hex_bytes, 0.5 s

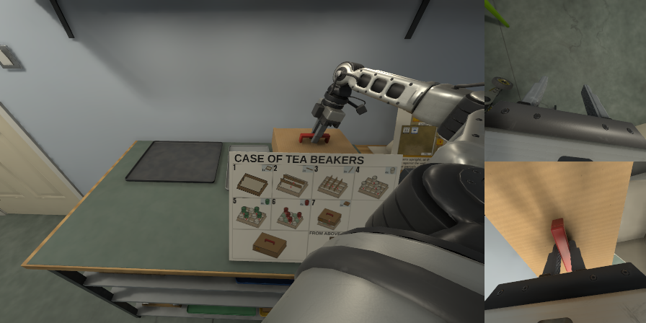R 254 329 532, -20 98 1, -3 0 -100, 17. L -728 359 -137, -19 91 -36, -89 0 46, 66. Base. Head -41 39. Camera 522, 0 64 77, 100 0 0

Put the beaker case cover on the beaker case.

C567BF7837FE7F77FDFFF800800800800800800669800800800800800
